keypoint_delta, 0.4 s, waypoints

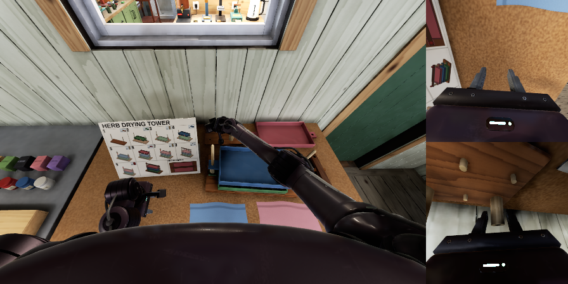R -19 665 592, -29 72 62, -90 0 -43, 41. L -250 612 129, 0 100 6, 0 6 -100, 48. Base. Head 0 54. Camera 717, 0 82 58, 100 0 0

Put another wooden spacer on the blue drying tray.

R500501500496499499505499503 L500500500 B500500500
